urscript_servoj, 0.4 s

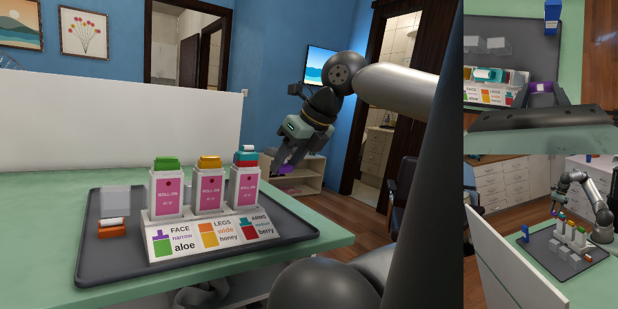R joints -54 -70 -49 130 -56 78 -161, 298 -224 141, 48 -1 -88, -3 -100 0, 46. Torso joints 318. Base. Camera -59 220 277, 76 -61 -22, -61 -79 9
servoj([-0.9404, -1.2217, -0.8491, 2.2764, -0.9798, 1.3543, -2.8025])
rq_move(148)
set_torso([0.318])
set_base([0.000, 0.000, 0.0000])

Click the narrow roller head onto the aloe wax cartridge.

servoj([-1.0482, -1.0681, -0.7383, 2.0902, -0.8760, 1.4458, -2.7269])
rq_move(174)
